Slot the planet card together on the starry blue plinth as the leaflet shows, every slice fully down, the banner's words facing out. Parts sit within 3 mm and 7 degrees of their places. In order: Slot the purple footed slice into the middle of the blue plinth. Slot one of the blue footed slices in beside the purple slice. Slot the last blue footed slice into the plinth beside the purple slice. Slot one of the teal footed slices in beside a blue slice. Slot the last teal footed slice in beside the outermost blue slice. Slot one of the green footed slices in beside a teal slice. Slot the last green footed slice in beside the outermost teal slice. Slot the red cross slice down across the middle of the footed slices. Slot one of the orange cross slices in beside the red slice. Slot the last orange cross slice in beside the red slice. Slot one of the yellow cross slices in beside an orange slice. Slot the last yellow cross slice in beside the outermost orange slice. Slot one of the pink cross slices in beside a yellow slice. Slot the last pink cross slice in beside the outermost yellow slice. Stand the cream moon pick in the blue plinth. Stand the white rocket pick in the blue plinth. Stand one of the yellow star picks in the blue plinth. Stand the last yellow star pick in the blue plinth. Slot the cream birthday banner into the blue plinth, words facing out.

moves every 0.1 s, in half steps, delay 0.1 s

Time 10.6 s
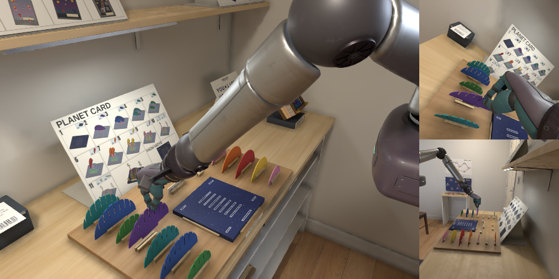C528 R467621398492599506423490563000t515538624i517550625m506544565r490541558l478541553e533506337

R621454587
R633468597
R636486599
R634502599e475510548
R625524590
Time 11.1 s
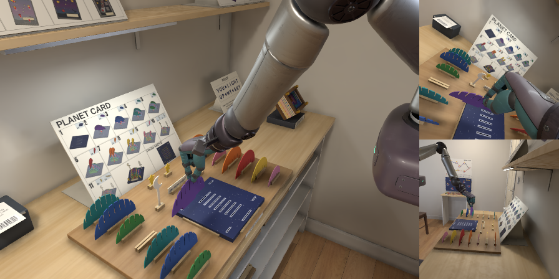C528 R491615415491599506423490563000t515538624i517551625m506545565r490541558l478542552e534499342

R610538578
R578546557
R549546535500502500500
R525538515
R510526505e492536501
